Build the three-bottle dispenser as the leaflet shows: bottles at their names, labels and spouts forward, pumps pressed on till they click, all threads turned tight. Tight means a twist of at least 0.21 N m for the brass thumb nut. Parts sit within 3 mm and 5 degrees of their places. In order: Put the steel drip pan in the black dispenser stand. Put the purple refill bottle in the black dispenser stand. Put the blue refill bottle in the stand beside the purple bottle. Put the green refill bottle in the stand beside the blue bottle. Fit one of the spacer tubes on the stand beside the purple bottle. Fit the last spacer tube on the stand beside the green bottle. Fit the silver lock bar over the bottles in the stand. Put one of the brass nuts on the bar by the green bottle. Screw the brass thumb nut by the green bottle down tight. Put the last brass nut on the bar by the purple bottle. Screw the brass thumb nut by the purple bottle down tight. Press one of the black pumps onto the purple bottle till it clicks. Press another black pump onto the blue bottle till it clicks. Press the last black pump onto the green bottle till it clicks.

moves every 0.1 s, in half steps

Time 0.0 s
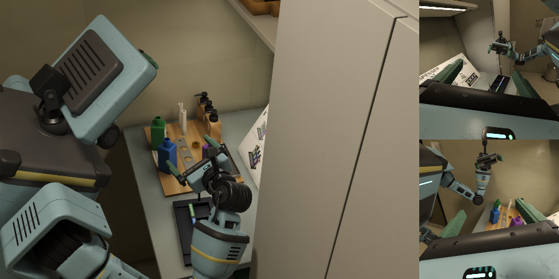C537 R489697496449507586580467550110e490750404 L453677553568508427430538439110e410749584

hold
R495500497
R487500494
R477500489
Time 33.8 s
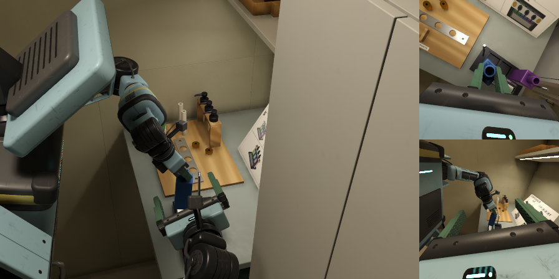C537 R491669429474507596590466527110e468717334 L489731507541586530558501419024e436681564

L573516434507476489500e602508414
L565510447507480489500e582482424
L547510463506486492500e557474443
L528508478503490497500e536476463
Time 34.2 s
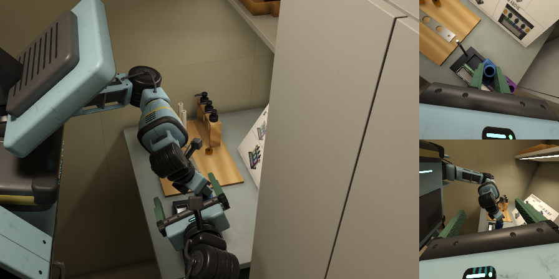C537 R491669429474507596590466527110e468717334 L502733496542581541569501428024e454680547

L513500489501496497500e517482482
hold
hold
hold
hold
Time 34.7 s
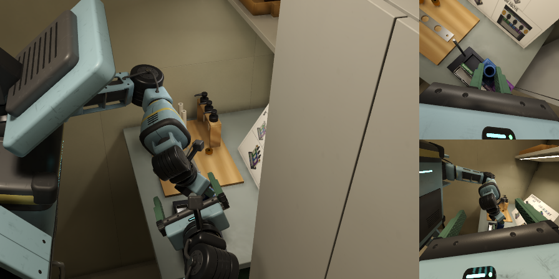C537 R491669429474507596590466527110e468717334 L503733495542581541570501428024e456677545

L500504500
L501508502
L501510502
L500510500
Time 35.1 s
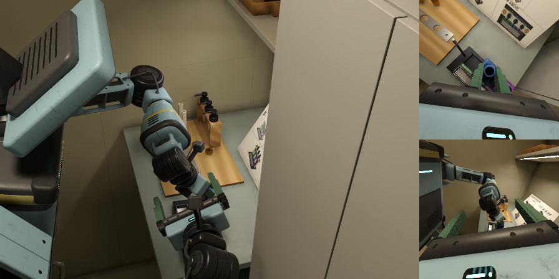C537 R491669429474507596590466527110e468717334 L503734496542581541570501428024e456678545

L500512500
L500512500
L500510500
L500510500
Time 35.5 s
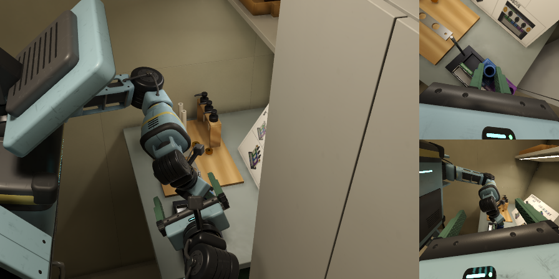C537 R491669429474507596590466527110e468717334 L503737496542581541570501428024e456680545

L499512498
L500512500
L500510500
L500510500
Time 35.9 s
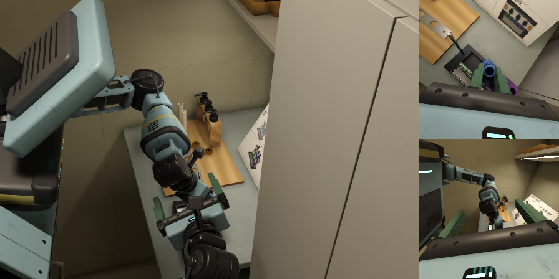C537 R491669429474507596590466527110e468717334 L503740496542581541570501428024e456681545

L500508500
hold
hold
L500502500499500503512
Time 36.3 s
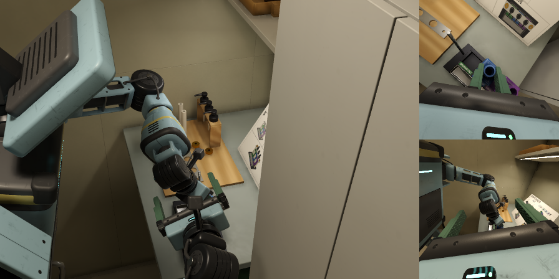C537 R491669429474507596590466527110e468717334 L503740496542581541570501428024e456681544

hold
L500500500500498500500
hold
L499496498
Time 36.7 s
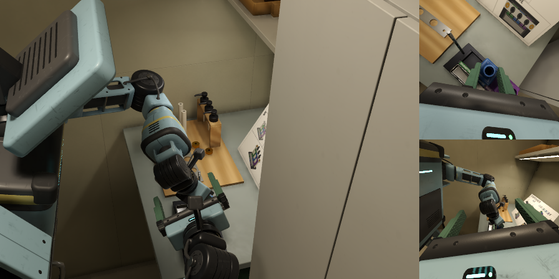C537 R491669429474507596590466527110e468717334 L503740496541581541570501429036e456682544

L497488497
L491476497500500500504
L485464501500498500500e501476504
L479456513500492500507e499454511
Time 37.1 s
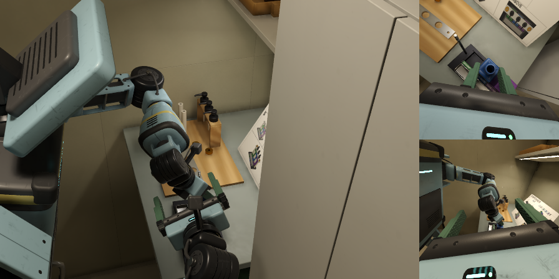C537 R491669429474507596590466527110e468717334 L500734495540581542571501430045e456679545

L470450535499484503500e489436525
L461454561497476503505e471440541
L457466586497470503500e450452559
L454478604497466503504e435458566
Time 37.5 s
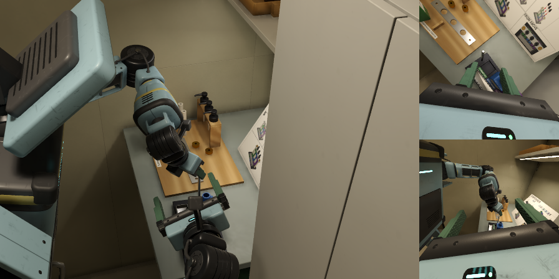C537 R491669429474507596590466527110e468717334 L492725511531583547583501445054e450667554

L453488613495464504500e421474568
L449496614495462504500e413494567
L449498614496462501500e408502560
L451500613496464501500e406504552
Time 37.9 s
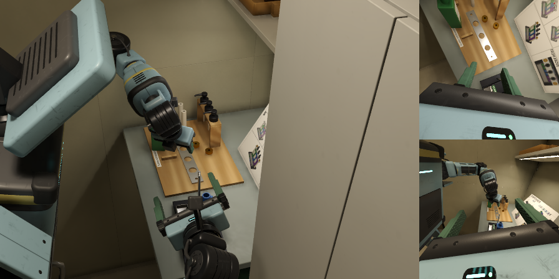C537 R491669429474507596590466527110e468717334 L481724536515585550596500471054e431663568

L453502613496464501500e405504544
L452504611496464501503e406506535
L452508611496464501500e410508528
L450512611494464502500e416508519
